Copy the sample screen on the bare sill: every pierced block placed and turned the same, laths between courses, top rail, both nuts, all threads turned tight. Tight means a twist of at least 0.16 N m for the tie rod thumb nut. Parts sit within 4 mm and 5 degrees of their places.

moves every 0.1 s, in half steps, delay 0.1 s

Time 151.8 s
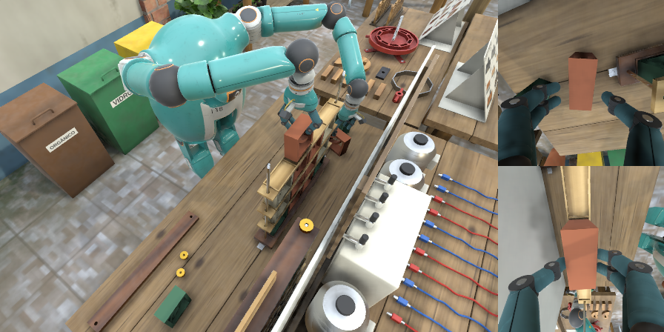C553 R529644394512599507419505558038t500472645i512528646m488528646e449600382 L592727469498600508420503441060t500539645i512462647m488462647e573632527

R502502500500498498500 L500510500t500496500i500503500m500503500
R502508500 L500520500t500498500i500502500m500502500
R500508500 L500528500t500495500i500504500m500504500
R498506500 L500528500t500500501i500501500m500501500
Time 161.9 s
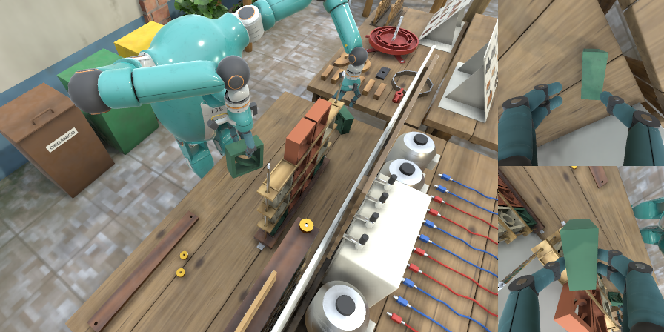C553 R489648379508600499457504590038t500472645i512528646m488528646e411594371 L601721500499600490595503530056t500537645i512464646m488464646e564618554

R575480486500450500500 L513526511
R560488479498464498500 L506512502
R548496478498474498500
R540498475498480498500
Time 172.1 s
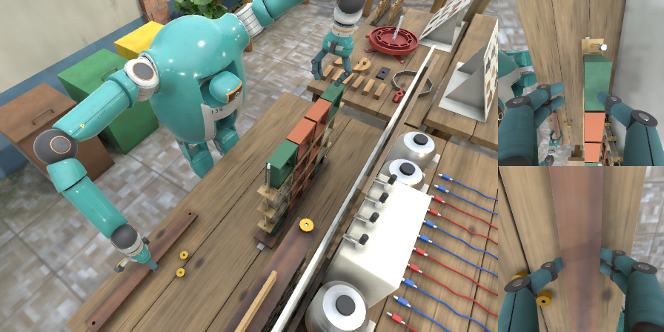C553 R400748333499600501418499557048t500468645i512533646m488533646e369634368 L554638442493600495577502436048t500533645i512468646m488467646e560590518

R523394510500486500500 L423494584500528500500e490492569
R533382515500482500500 L427500578502522502500
R544378520502476500500 L443504561502514502500
R548382524502472502500 L462504541
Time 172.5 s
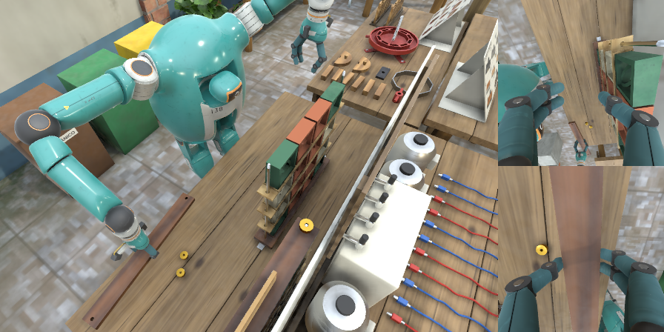C553 R405728335499600500413499549048t500468645i512533646m488533646e362623373 L539637457493600496564502423050t500534645i512467646m488467646e558589532

R556386525502470502500 L482502519
R560386525500468500500 L496500506
R564390527500466500500
R566392532502464500500
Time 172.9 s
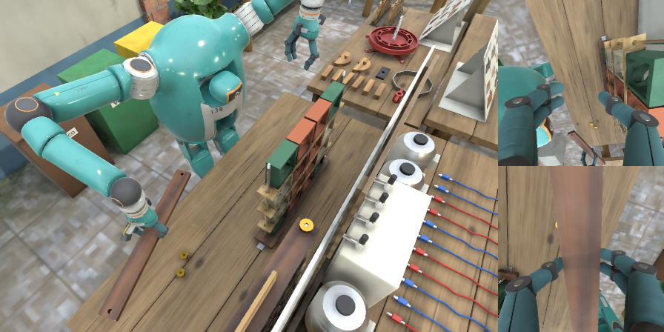C553 R417700341498600499403498525048t500468645i512533646m488533646e359616377 L534637463492600497562503422050t500535645i512467646m488467646e558589536

R569394534502462500500e521478490 L500500500
R569394534502462500500e529476484
R571394534500460500500e540476481
R573404536502458502500e546480478
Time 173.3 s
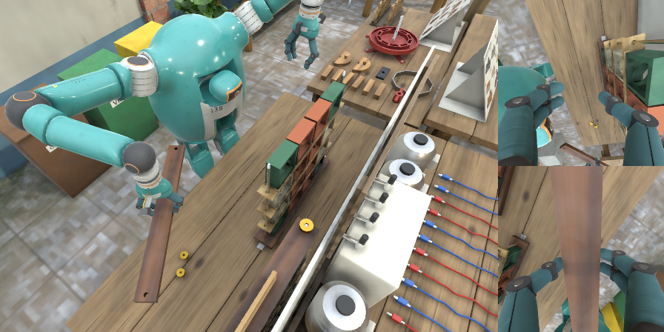C553 R430680348498600499400498501048t500468645i512533646m488533646e362612376 L534636463492600497562502422050t500535645i512467646m488467646e557589537

R577398537500454500500e554476478
R577398539500452500500e560470481
R577404541502450500500
R579406543502446500500
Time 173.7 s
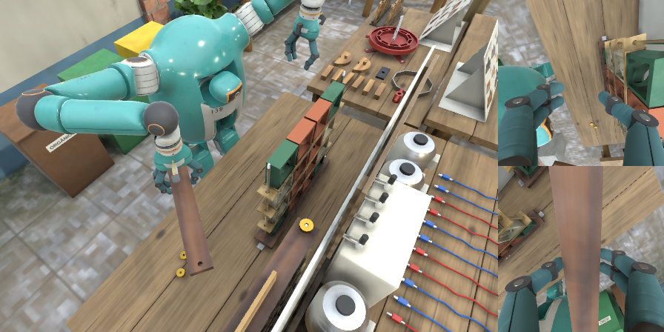C553 R448656357498600498407497463048t500468645i512533646m488533646e374607372 L534637463492600497562503422050t500535645i512467646m488467646e558590536

R584414545500440500500
R586418547500438500500
R584430547500440500500
R581444545500442500500e584472503
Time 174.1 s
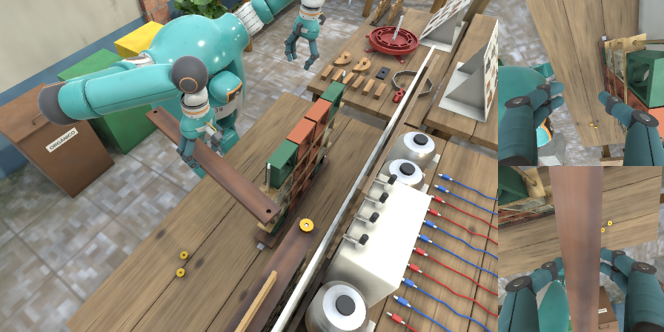C553 R463640366499600497428497431048t500468645i512533646m488533646e392600369 L534637463492600497562503422050t500535645i512467646m488467646e558589536

R583458545500442500500e584474509
R588466548502440500500e589478514
R598474552500436498500e592472524
R608484557500434500500e602478531
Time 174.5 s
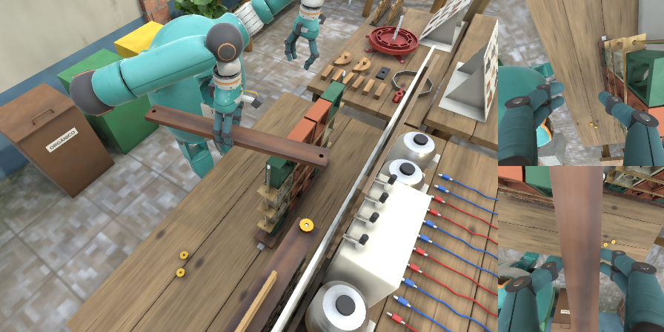C553 R484629377500600497470497405048t500468645i512533646m488533646e411595371 L534637463492600497562503422050t500535645i512467646m488467646e558589536

R613490560500434500500e610492533
R616496558500434498500e611500539
R616504556500434498500e610508547
R614504556500432498500e610510557
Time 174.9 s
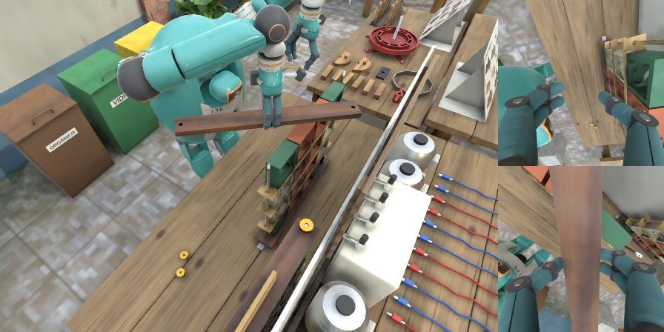C553 R508628390501600497519497402048t500468645i512533646m488533646e435592378 L535637463492600497562503422050t500535645i512467646m488467646e558589536

R612510556500430500500e607516567
R606514551500430498500e600520573
R587510541500434498500
R560506529498444498500
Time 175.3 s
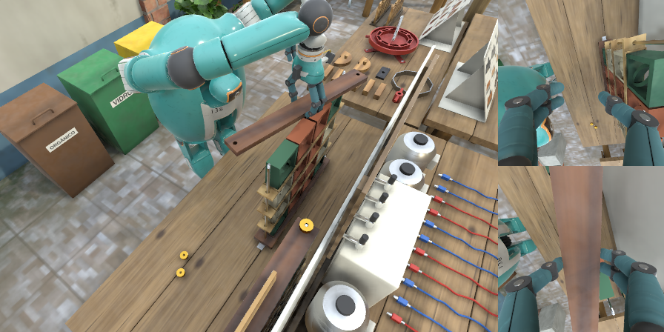C553 R532630401502600498565497424048t500468645i512533646m488533646e458596392 L535637463492600497562503422050t500535645i512467646m488467646e558589536

R529510512498462498500
R510508503500478498500
R502504498500490498500
hold
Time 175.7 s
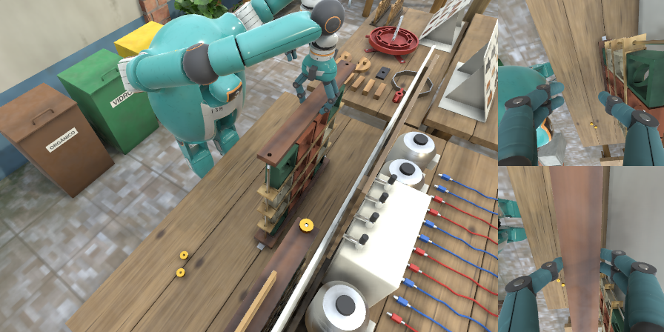C553 R538632404503600498582496442048t500468645i512533646m488533646e465598400 L534637463492600497562503422050t500535645i512467646m488467646e558589536

R500498500
hold
hold
R498504498500502500500
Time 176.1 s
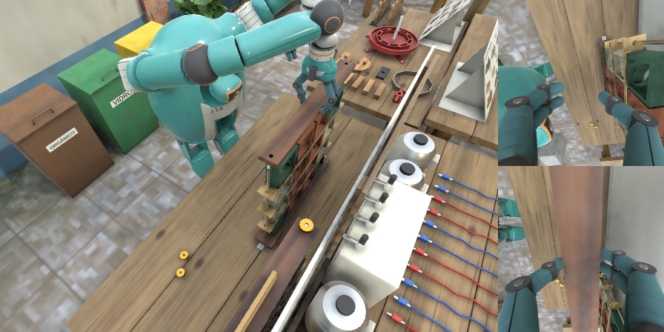C553 R538632404504600498582496444048t500468645i512533646m488533646e465598399 L534637463492600497562503422050t500535645i512467646m488467646e558589536

R496508498502502500500
R496512498
R498514500
R500520500
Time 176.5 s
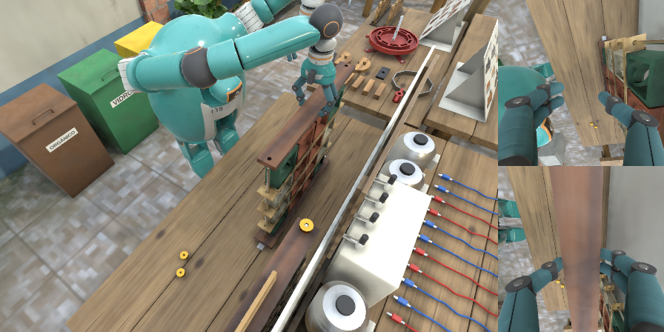C553 R537635404504600499582496443048t500468645i512533646m488533646e464599398 L534637463492600497562503422050t500535645i512467646m488467646e558589536

R500526500
R500528500
R498526500
R498520500
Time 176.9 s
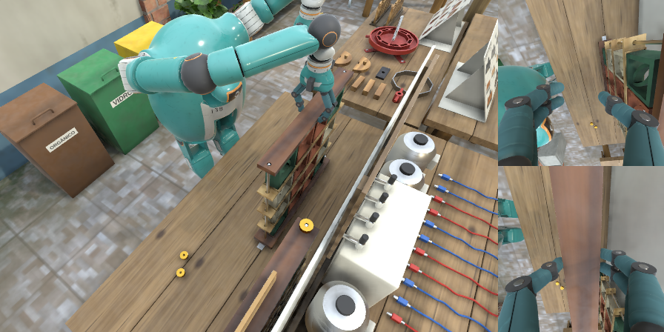C553 R537640404504600499582496443048t500468645i512533646m488533646e464602395 L534637463492600497562503422050t500535645i512467646m488467646e558589536

R500516500
R500510502
hold
hold
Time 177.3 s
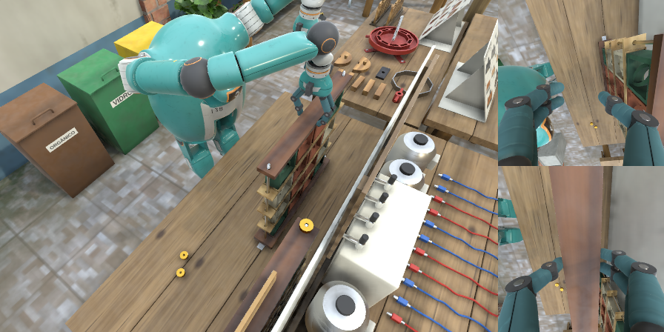C553 R537643404504600499582496443048t500468645i512533646m488533646e463603393 L534637463492600497562503422050t500535645i512467646m488467646e558589536

hold
Rt500512497i500490498m500491498
Rt500500501i500499500m500499500
R500498500t500498500i500501500m500501500
R500494500t500497500i500503500m500503500
R500484500t500497499i500504500m500504500
R498472500500502500500t500496500i500504500m500505500
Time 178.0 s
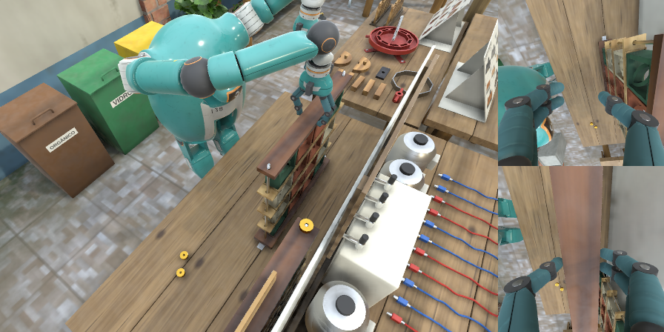C553 R537643404504600499582497443054t500465645i512535647m488535646e463603394 L534637463492600497562503422050t500535645i512467646m488467646e558589536

R488472499500510500500t500496500m500503500
R472478498500520500500m500501500
R450476494500532500500
R429476488500542500500
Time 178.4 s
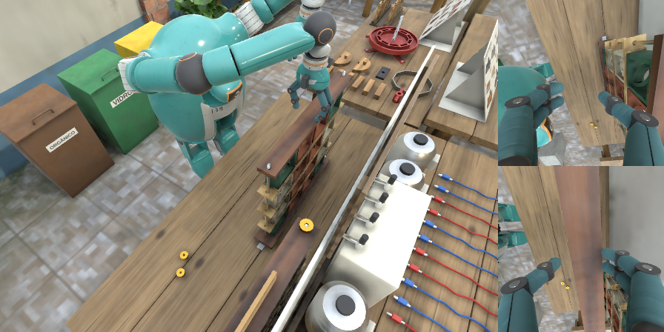C553 R533637403504600499576497435061t500461645i512538647m488539646e461600393 L535637463492600497562503422050t500535645i512467646m488467646e558589536

R407482480500552500500
R392492471502556502500e401480437
R389514465502554502500e395490439
R393538459502548502500e394508443
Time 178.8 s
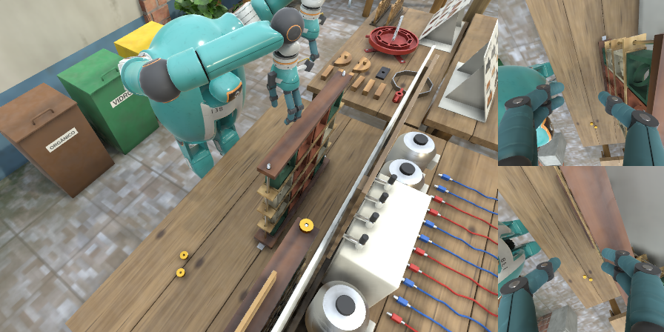C553 R513635399503600498546497411061t500461645i512539647m488539646e444596381 L534637463492600497562503422050t500535645i512467646m488467646e558589536

R401560456502540502500e398522449
R408574452502532502500
R416590449502528502500
R424594449502524500500
